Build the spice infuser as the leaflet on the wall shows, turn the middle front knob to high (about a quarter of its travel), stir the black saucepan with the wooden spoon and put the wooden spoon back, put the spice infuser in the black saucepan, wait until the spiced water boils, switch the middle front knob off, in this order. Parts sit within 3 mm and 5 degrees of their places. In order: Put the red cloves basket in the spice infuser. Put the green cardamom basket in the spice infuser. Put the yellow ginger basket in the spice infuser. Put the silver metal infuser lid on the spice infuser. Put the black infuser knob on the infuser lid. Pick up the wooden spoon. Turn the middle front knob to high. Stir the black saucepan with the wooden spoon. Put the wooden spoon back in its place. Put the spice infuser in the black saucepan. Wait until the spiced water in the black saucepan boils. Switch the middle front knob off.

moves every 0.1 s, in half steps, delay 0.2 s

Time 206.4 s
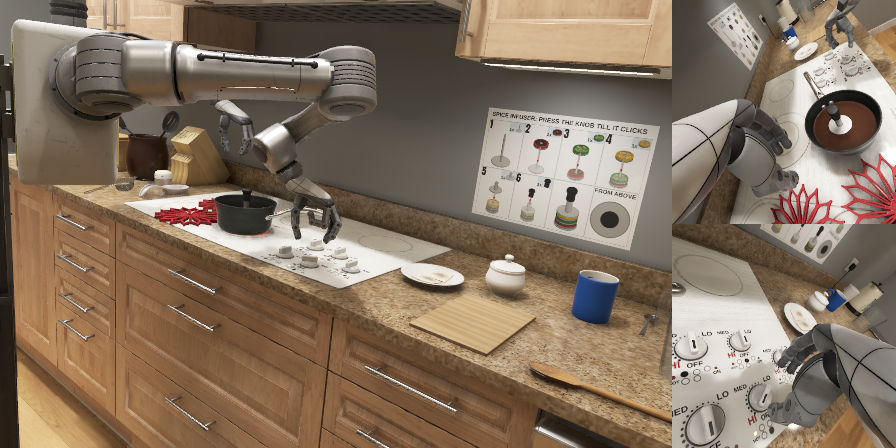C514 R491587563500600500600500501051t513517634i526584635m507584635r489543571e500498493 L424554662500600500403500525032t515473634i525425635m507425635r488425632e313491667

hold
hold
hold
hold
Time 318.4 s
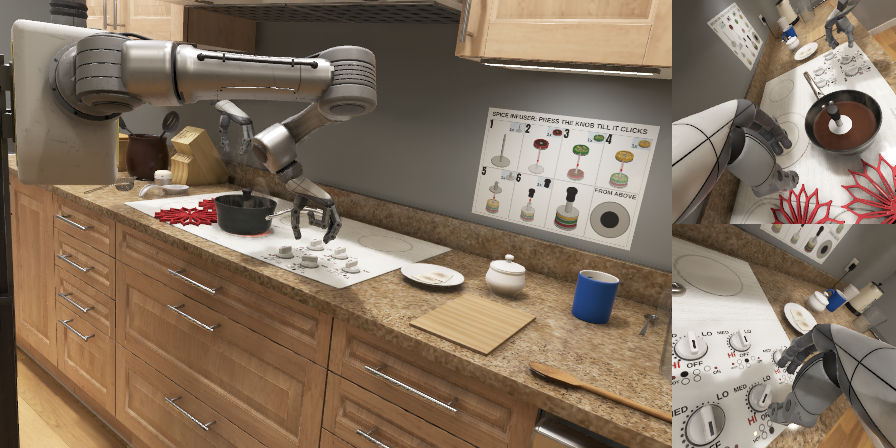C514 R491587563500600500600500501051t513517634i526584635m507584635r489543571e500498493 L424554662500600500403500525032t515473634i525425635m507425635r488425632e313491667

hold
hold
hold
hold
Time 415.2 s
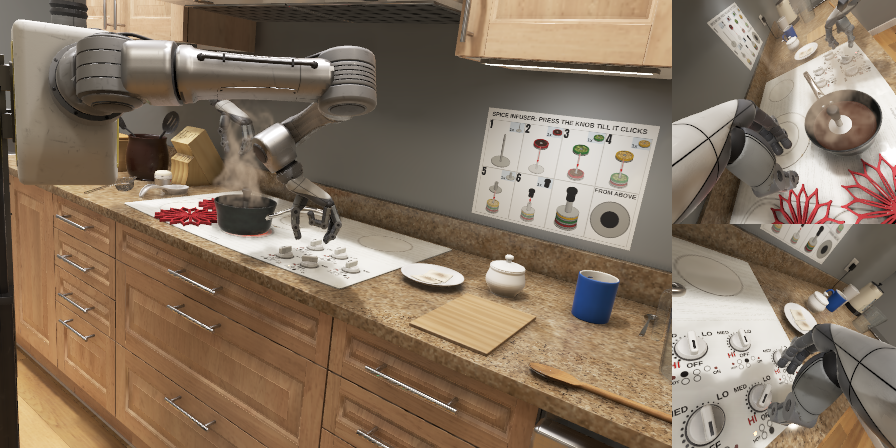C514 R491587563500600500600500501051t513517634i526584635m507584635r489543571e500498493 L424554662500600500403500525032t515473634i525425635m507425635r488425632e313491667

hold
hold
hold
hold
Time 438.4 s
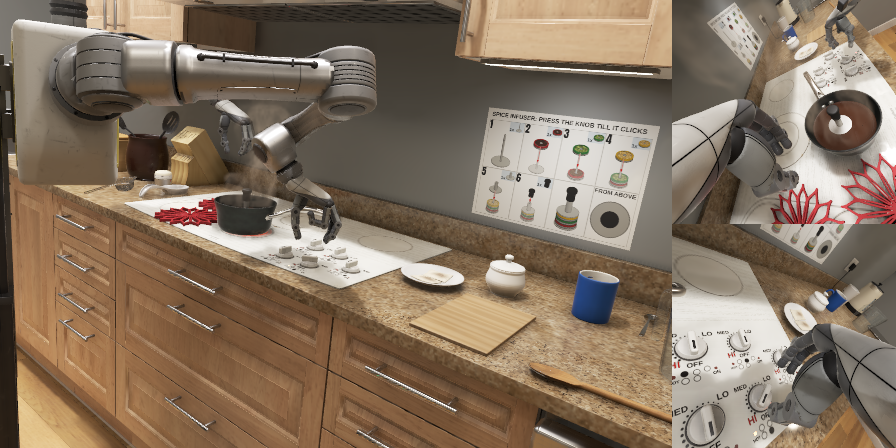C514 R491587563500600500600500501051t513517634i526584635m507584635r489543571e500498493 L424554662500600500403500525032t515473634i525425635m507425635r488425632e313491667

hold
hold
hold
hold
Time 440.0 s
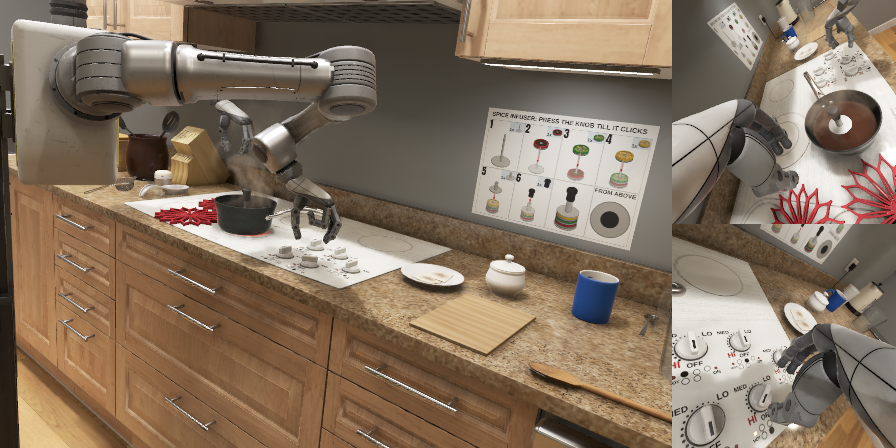C514 R491587563500600500600500501051t513517634i526584635m507584635r489543571e500498493 L424554662500600500403500525032t515473634i525425635m507425635r488425632e313491667

hold
hold
hold
hold
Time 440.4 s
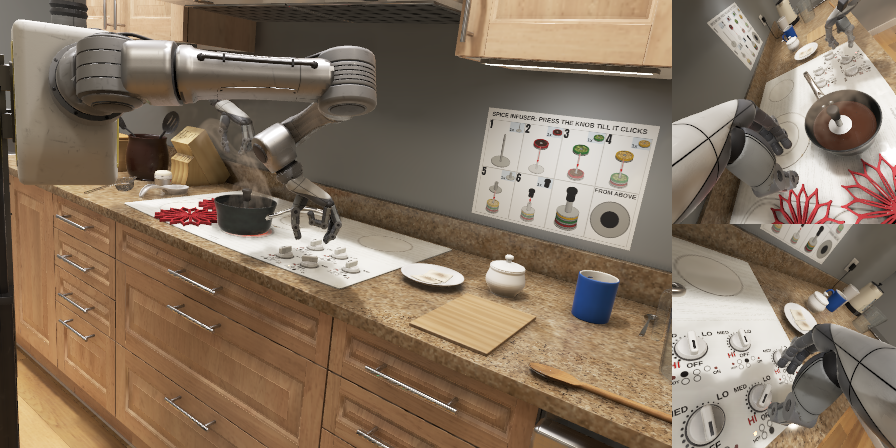C514 R491587563500600500600500501051t513517634i526584635m507584635r489543571e500498493 L424554662500600500403500525032t515473634i525425635m507425635r488425632e313491667

hold
hold
hold
hold
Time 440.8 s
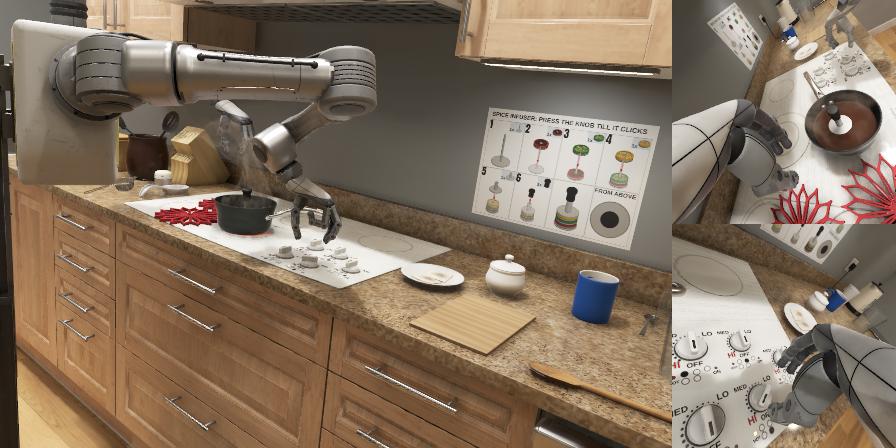C514 R491587563500600500600500501051t513517634i526584635m507584635r489543571e500498493 L424554662500600500403500525032t515473634i525425635m507425635r488425632e313491667

hold
hold
hold
hold
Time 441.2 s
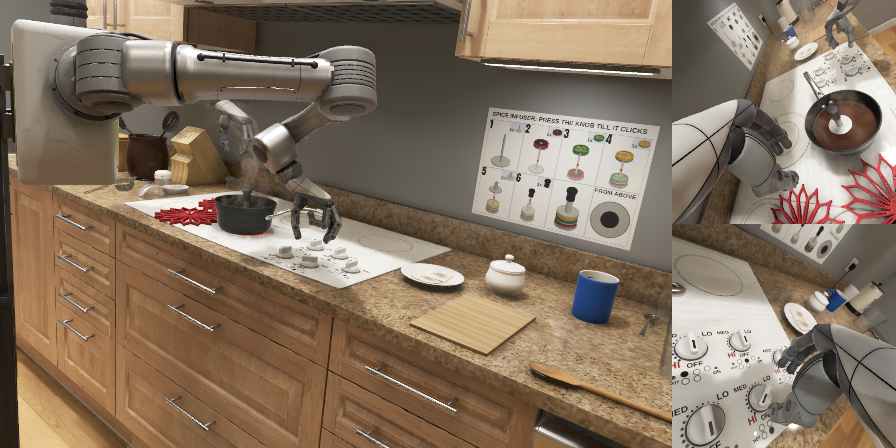C514 R491587563500600500600500501051t513517634i526584635m507584635r489543571e500498493 L424554662500600500403500525032t515473634i525425635m507425635r488425632e313491667

hold
hold
hold
hold
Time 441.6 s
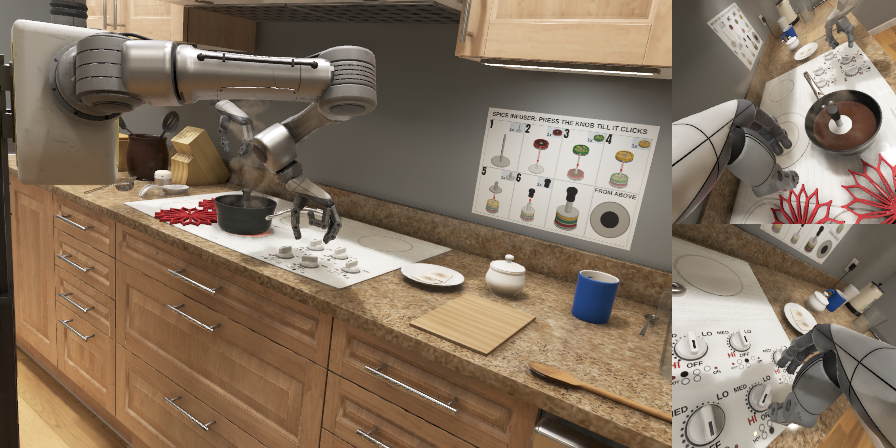C514 R491587563500600500600500501051t513517634i526584635m507584635r489543571e500498493 L424554662500600500403500525032t515473634i525425635m507425635r488425632e313491667

hold
hold
hold
hold
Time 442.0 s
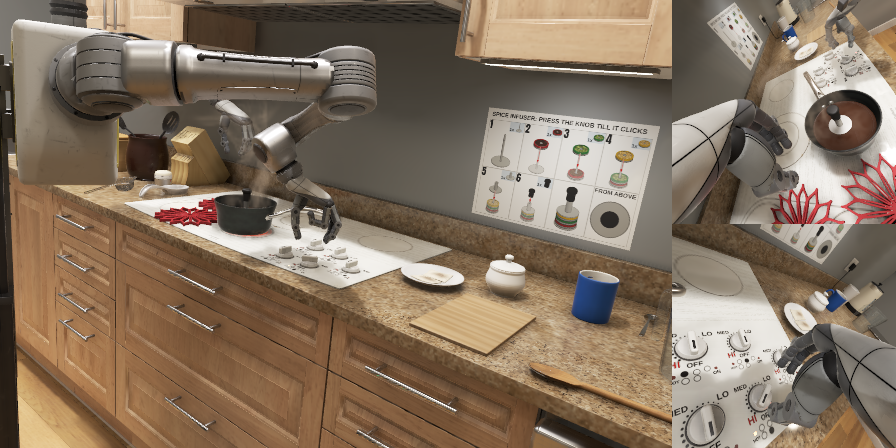C514 R491587563500600500600500501051t513517634i526584635m507584635r489543571e500498493 L424554662500600500403500525032t515473634i525425635m507425635r488425632e313491667

hold
hold
hold
hold
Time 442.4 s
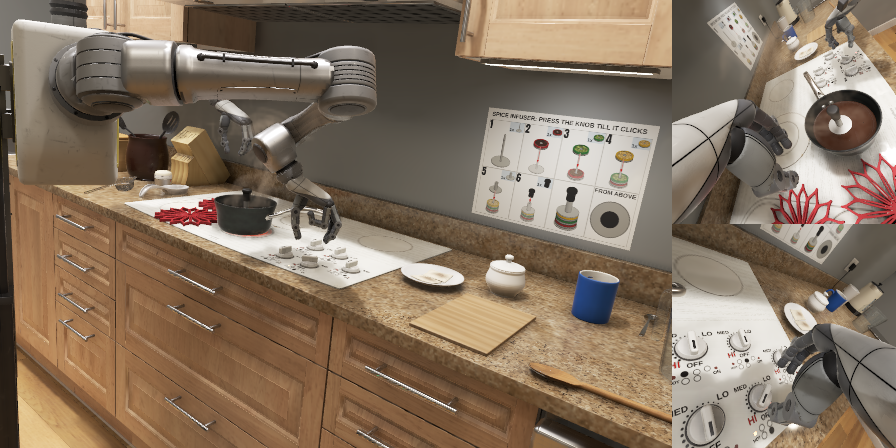C514 R491587563500600500600500501051t513517634i526584635m507584635r489543571e500498493 L424554662500600500403500525032t515473634i525425635m507425635r488425632e313491667

hold
hold
hold
hold
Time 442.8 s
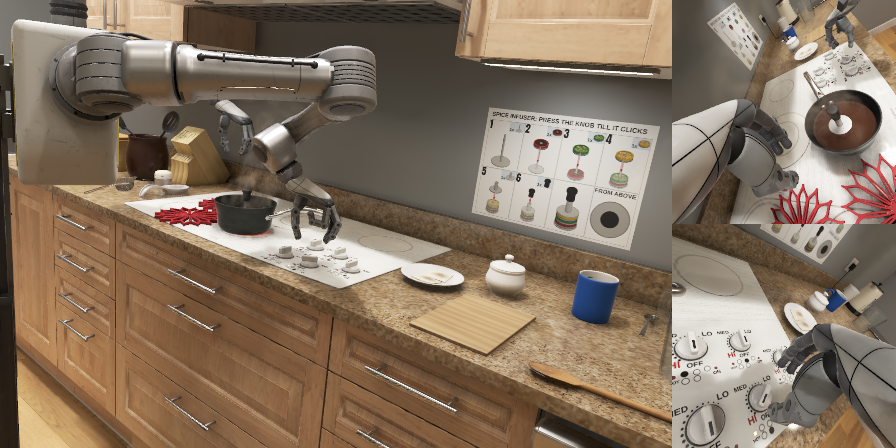C514 R491587563500600500600500501051t513517634i526584635m507584635r489543571e500498493 L424554662500600500403500525032t515473634i525425635m507425635r488425632e313491667

hold
hold
hold
hold
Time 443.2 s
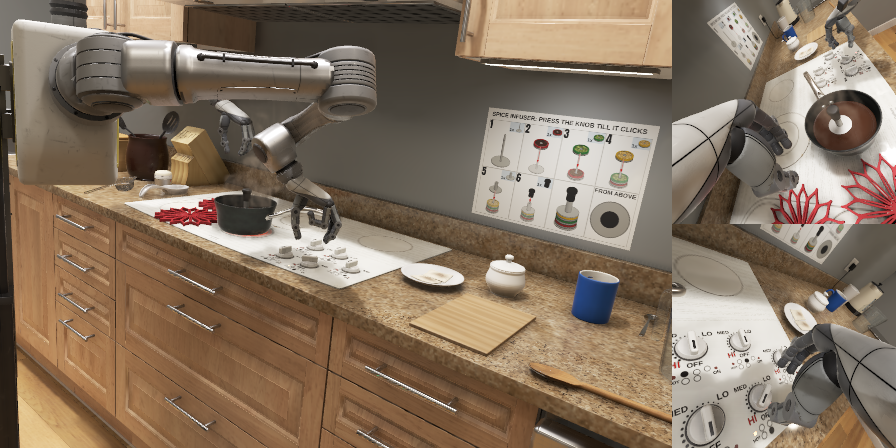C514 R491587563500600500600500501051t513517634i526584635m507584635r489543571e500498493 L424554662500600500403500525032t515473634i525425635m507425635r488425632e313491667

hold
hold
hold
hold
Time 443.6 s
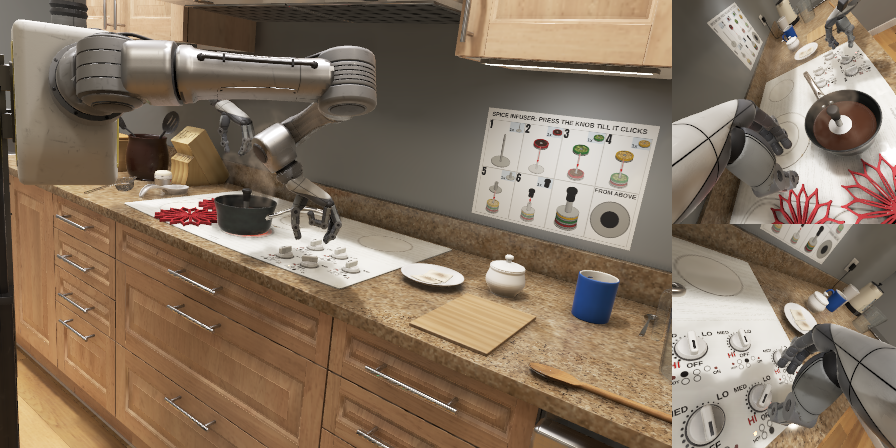C514 R491587563500600500600500501051t513517634i526584635m507584635r489543571e500498493 L424554662500600500403500525032t515473634i525425635m507425635r488425632e313491667

hold
hold
hold
hold
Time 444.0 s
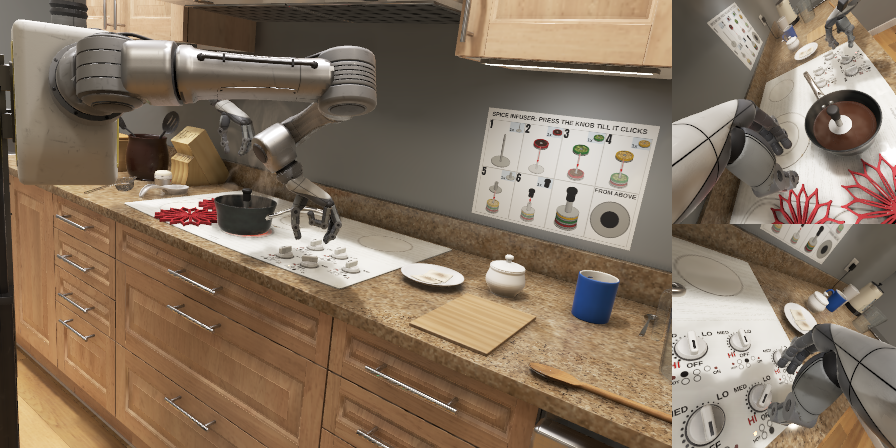C514 R491587563500600500600500501051t513517634i526584635m507584635r489543571e500498493 L424554662500600500403500525032t515473634i525425635m507425635r488425632e313491667

hold
hold
hold
hold
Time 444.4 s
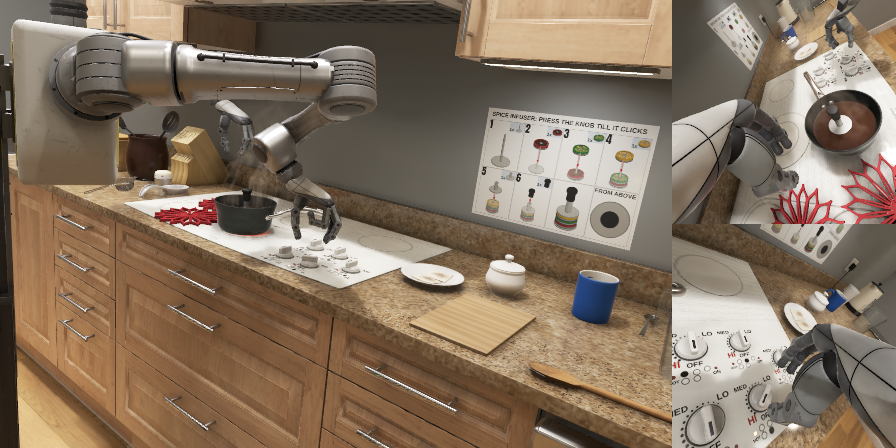C514 R491587563500600500600500501051t513517634i526584635m507584635r489543571e500498493 L424554662500600500403500525032t515473634i525425635m507425635r488425632e313491667

hold
hold
hold
hold
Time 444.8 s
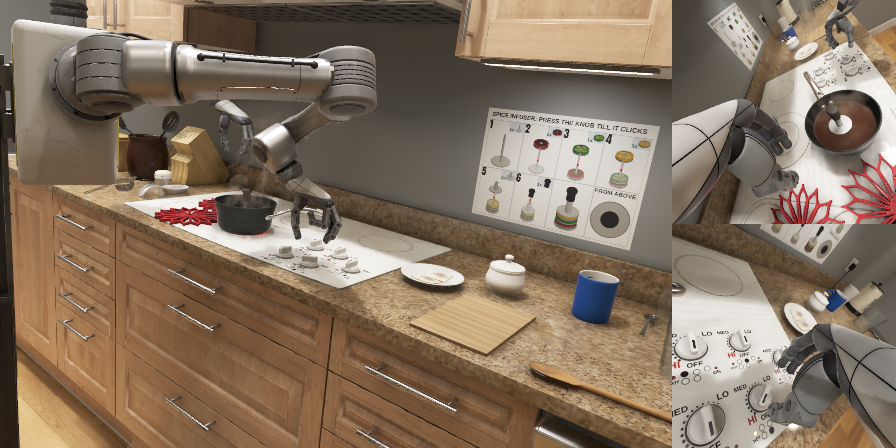C514 R491587563500600500600500501051t513517634i526584635m507584635r489543571e500498493 L424554662500600500403500525032t515473634i525425635m507425635r488425632e313491667

hold
hold
hold
hold
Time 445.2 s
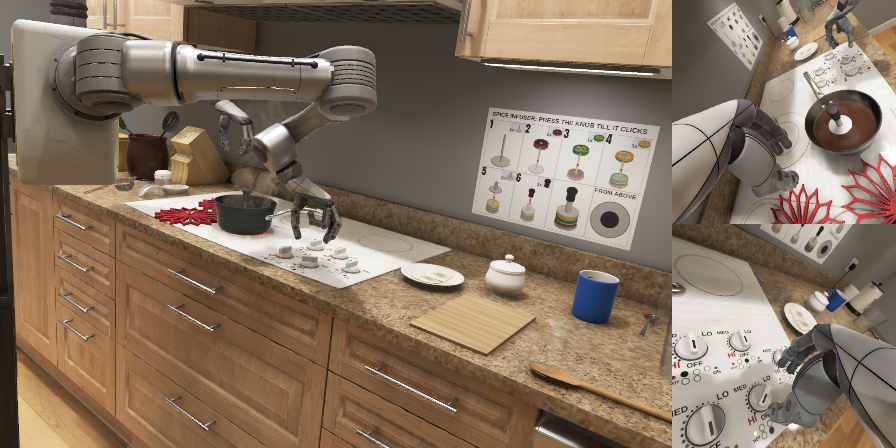C514 R491587563500600500600500501051t513517634i526584635m507584635r489543571e500498493 L424554662500600500403500525032t515473634i525425635m507425635r488425632e313491667

hold
hold
hold
hold
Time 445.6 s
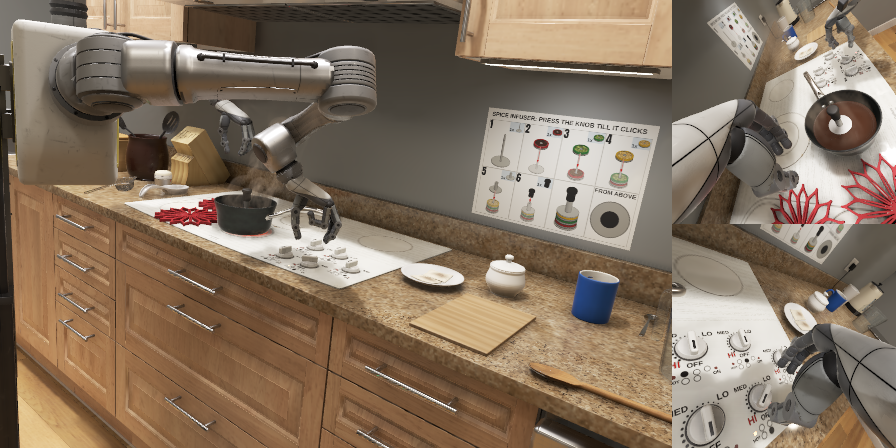C514 R491587563500600500600500501051t513517634i526584635m507584635r489543571e500498493 L424554662500600500403500525032t515473634i525425635m507425635r488425632e313491667

hold
hold
hold
hold
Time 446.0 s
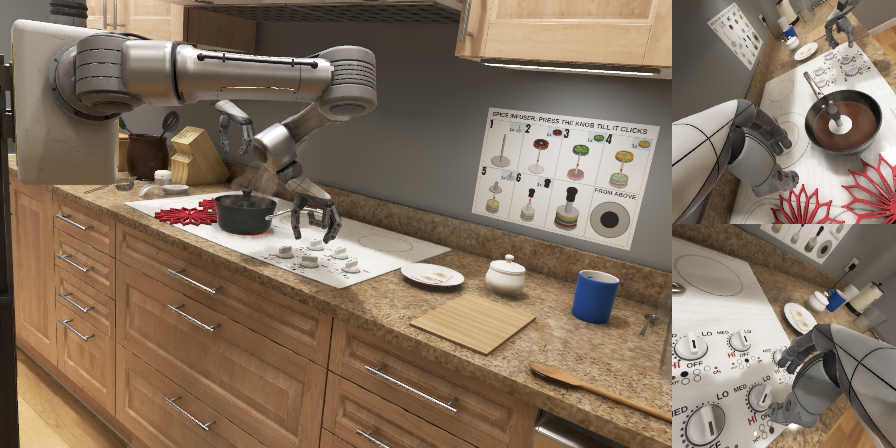C514 R491587563500600500600500501051t513517634i526584635m507584635r489543571e500498493 L424554662500600500403500525032t515473634i525425635m507425635r488425632e313491667

hold
hold
hold
hold
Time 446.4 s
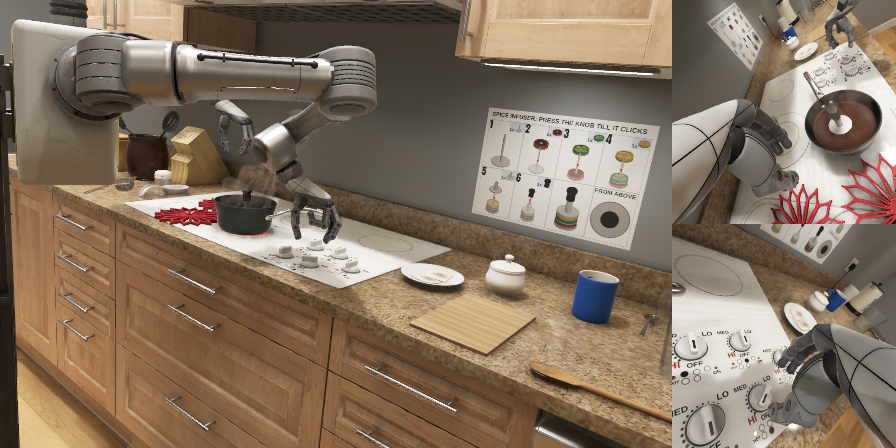C514 R491587563500600500600500501051t513517634i526584635m507584635r489543571e500498493 L424554662500600500403500525032t515473634i525425635m507425635r488425632e313491667

hold
hold
hold
hold
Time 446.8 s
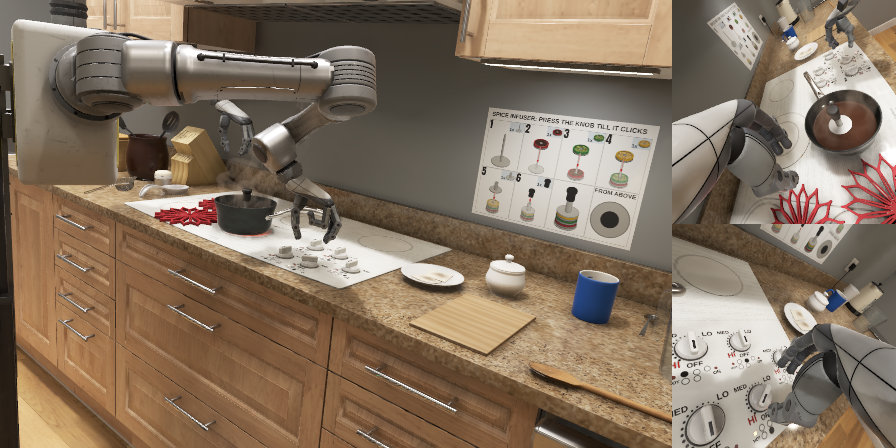C514 R491587563500600500600500501051t513517634i526584635m507584635r489543571e500498493 L424554662500600500403500525032t515473634i525425635m507425635r488425632e313491667

hold
hold
hold
hold
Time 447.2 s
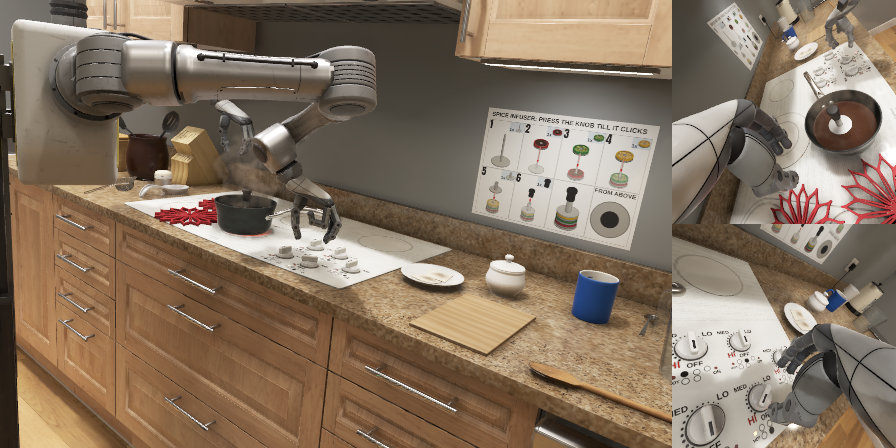C514 R491587563500600500600500501051t513517634i526584635m507584635r489543571e500498493 L424554662500600500403500525032t515473634i525425635m507425635r488425632e313491667

hold
hold
hold
hold
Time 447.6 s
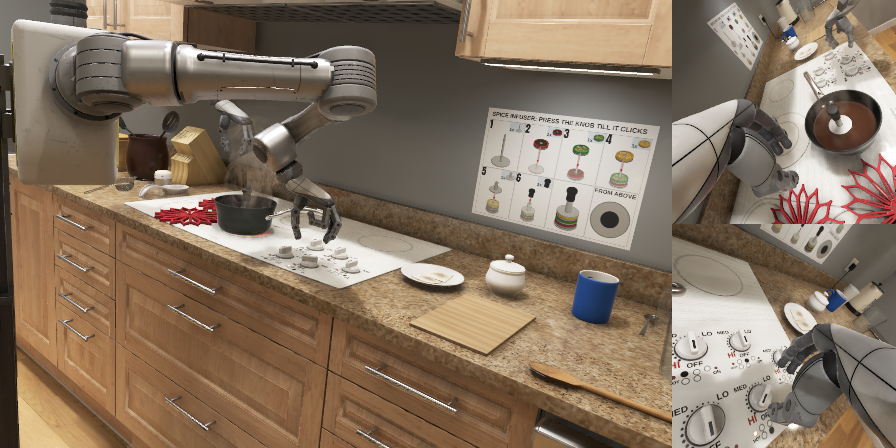C514 R491587563500600500600500501051t513517634i526584635m507584635r489543571e500498493 L424554662500600500403500525032t515473634i525425635m507425635r488425632e313491667

hold
hold
hold
hold
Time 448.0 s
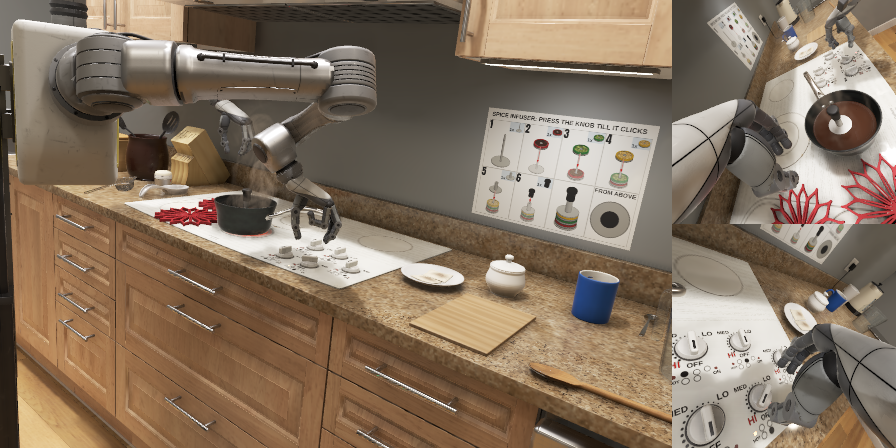C514 R491587563500600500600500501051t513517634i526584635m507584635r489543571e500498493 L424554662500600500403500525032t515473634i525425635m507425635r488425632e313491667

hold
hold
hold
hold
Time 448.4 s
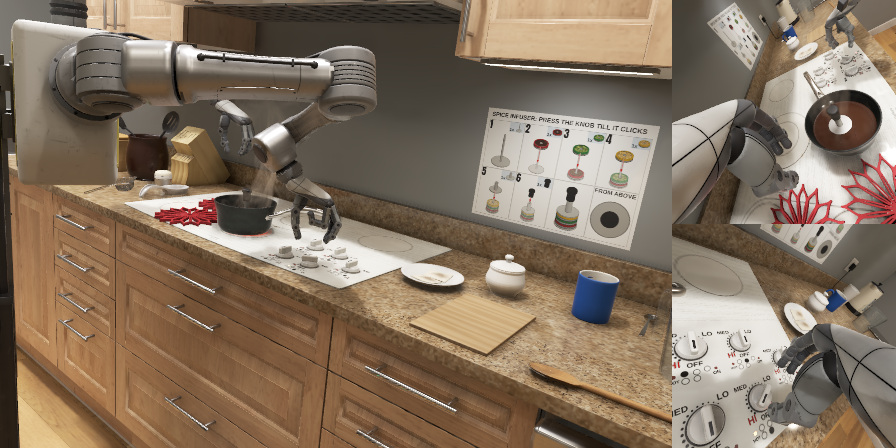C514 R491587563500600500600500501051t513517634i526584635m507584635r489543571e500498493 L424554662500600500403500525032t515473634i525425635m507425635r488425632e313491667

hold
hold
hold
hold
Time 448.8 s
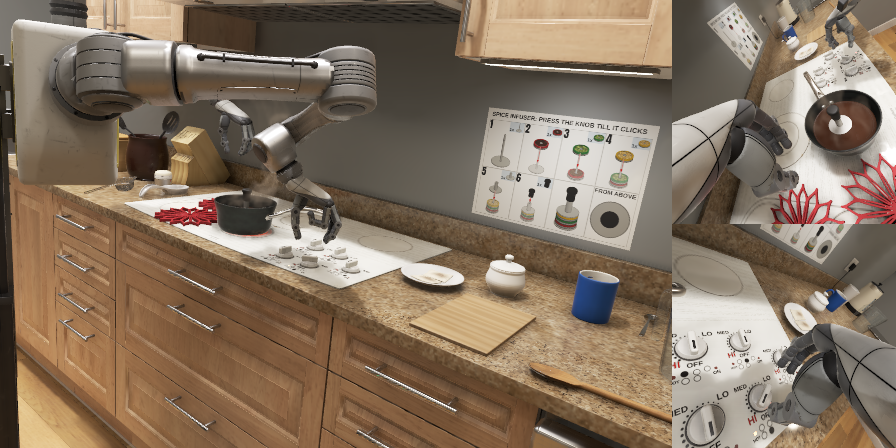C514 R491587563500600500600500501051t513517634i526584635m507584635r489543571e500498493 L424554662500600500403500525032t515473634i525425635m507425635r488425632e313491667

hold
hold
hold
hold
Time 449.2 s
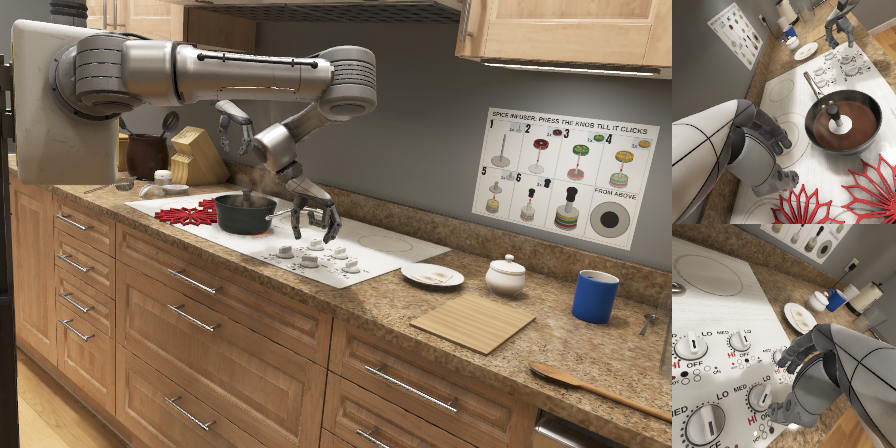C514 R491587563500600500600500501051t513517634i526584635m507584635r489543571e500498493 L424554662500600500403500525032t515473634i525425635m507425635r488425632e313491667

hold
hold
hold
hold
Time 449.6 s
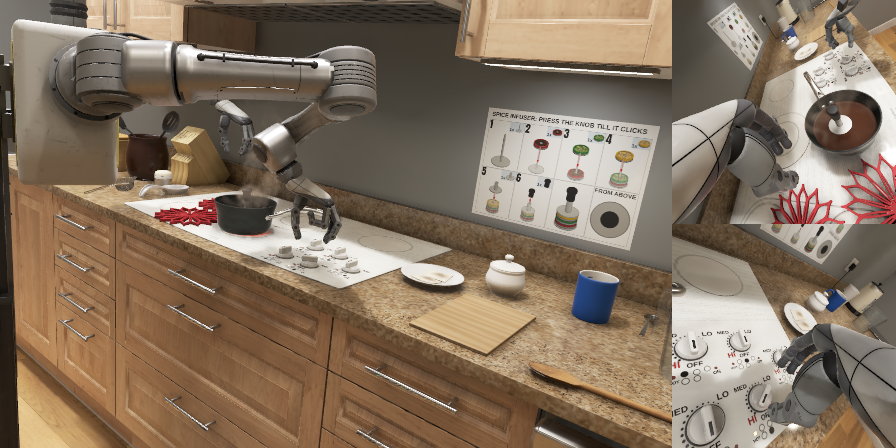C514 R491587563500600500600500501051t513517634i526584635m507584635r489543571e500498493 L424554662500600500403500525032t515473634i525425635m507425635r488425632e313491667

hold
hold
hold
hold
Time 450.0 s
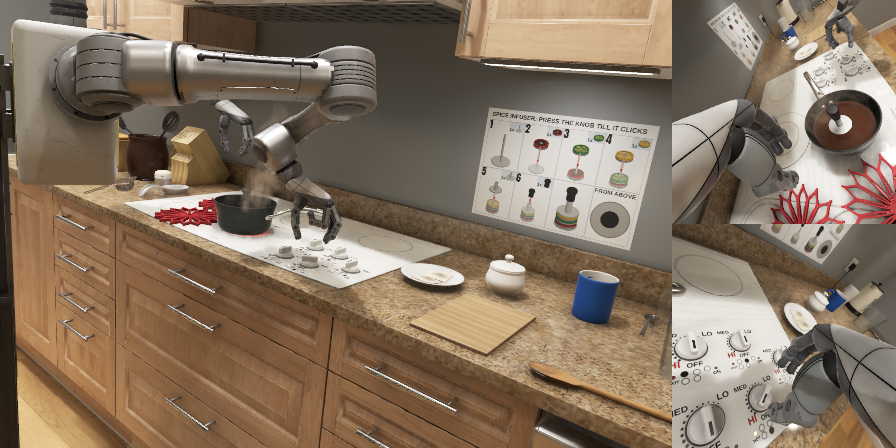C514 R491587563500600500600500501051t513517634i526584635m507584635r489543571e500498493 L424554662500600500403500525032t515473634i525425635m507425635r488425632e313491667

hold
hold
hold
hold
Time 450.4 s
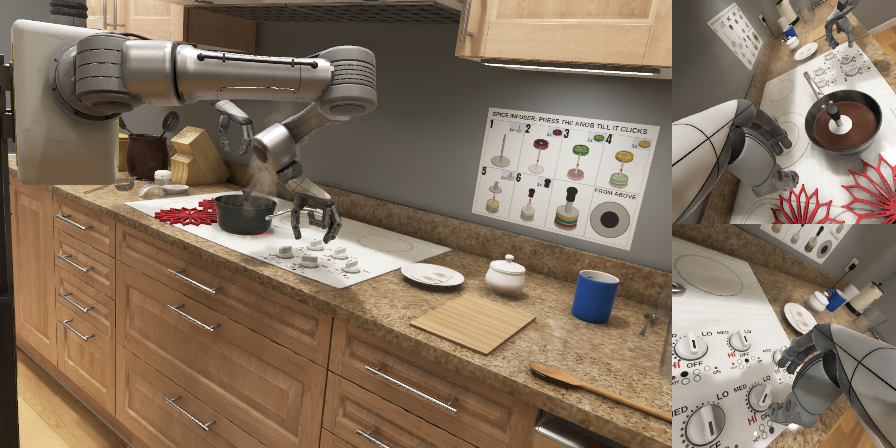C514 R491587563500600500600500501051t513517634i526584635m507584635r489543571e500498493 L424554662500600500403500525032t515473634i525425635m507425635r488425632e313491667

hold
hold
hold
hold
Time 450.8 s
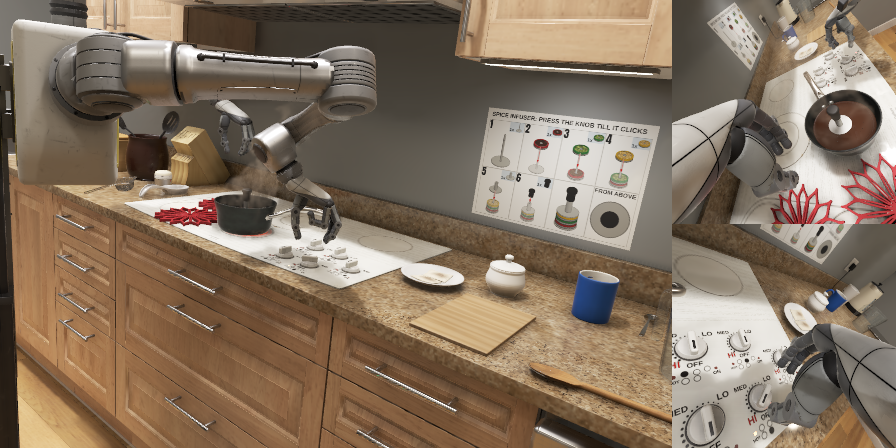C514 R491587563500600500600500501051t513517634i526584635m507584635r489543571e500498493 L424554662500600500403500525032t515473634i525425635m507425635r488425632e313491667

hold
hold
hold
hold
